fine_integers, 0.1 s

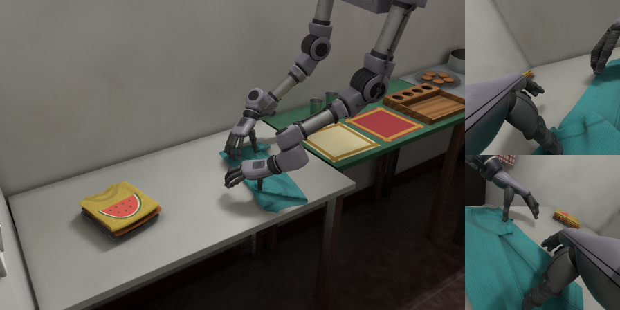R 442 -50 835, 5 28 -96, 86 48 18, 96, tips 15 -12 123, 26 105 124, 5 106 126, -16 106 122, -40 103 103. L 516 137 840, 24 -31 -92, -87 34 -34, 96, tips 15 12 123, 25 -101 126, 5 -106 125, -16 -106 122, -40 -102 103. Base. Camera 926 1294 1703, -26 -81 -52, -95 32 -2
44222,-4956,83545,-14911,-26166,-4119,9600,1549,-1191,12306,2590,10523,12450,500,10616,12556,-1611,10624,12156,-3983,10252,10289,51595,13709,84026,-16727,25502,-6240,9600,1523,1229,12299,2550,-10138,12571,500,-10609,12498,-1611,-10635,12203,-3963,-10159,10343,0,0,0

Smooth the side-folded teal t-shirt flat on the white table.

44208,-4956,83541,-14910,-26167,-4121,9600,1530,-1219,12344,2580,10527,12474,500,10635,12553,-1574,10596,12123,-4009,10259,10293,51583,13709,84020,-16725,25500,-6244,9600,1493,1225,12328,2574,-10569,12401,500,-10613,12493,-1578,-10656,12197,-3927,-10184,10335,-18,6,-4
